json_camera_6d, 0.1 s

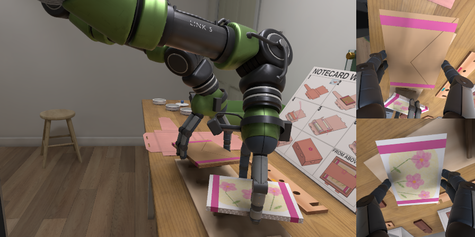R 129 128 460, -2 95 31, 17 -30 94, 100, tips 0 -59 146, 12 58 147, -12 58 147. L 68 75 653, -6 98 21, 92 -3 39, 109, tips 0 62 147, 12 -64 148, -12 -64 148. Base. Camera 307, 5 -96 -26
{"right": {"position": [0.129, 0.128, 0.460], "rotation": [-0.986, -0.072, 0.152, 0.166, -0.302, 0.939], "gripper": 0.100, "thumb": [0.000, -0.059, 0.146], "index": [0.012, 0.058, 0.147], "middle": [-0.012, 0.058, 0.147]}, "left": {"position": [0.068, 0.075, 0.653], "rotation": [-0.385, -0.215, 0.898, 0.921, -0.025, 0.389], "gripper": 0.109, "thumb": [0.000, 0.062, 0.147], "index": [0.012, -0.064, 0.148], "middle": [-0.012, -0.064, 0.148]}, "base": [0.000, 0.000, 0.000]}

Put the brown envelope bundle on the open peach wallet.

{"right": {"position": [0.129, 0.116, 0.470], "rotation": [-0.926, -0.114, 0.359, 0.376, -0.344, 0.860], "gripper": 0.085, "thumb": [0.000, -0.044, 0.147], "index": [0.012, 0.044, 0.148], "middle": [-0.012, 0.045, 0.148]}, "left": {"position": [0.066, 0.068, 0.661], "rotation": [-0.608, -0.109, 0.787, 0.793, -0.030, 0.608], "gripper": 0.095, "thumb": [0.000, 0.050, 0.149], "index": [0.012, -0.054, 0.150], "middle": [-0.012, -0.054, 0.150]}, "base": [0.000, 0.000, 0.000]}
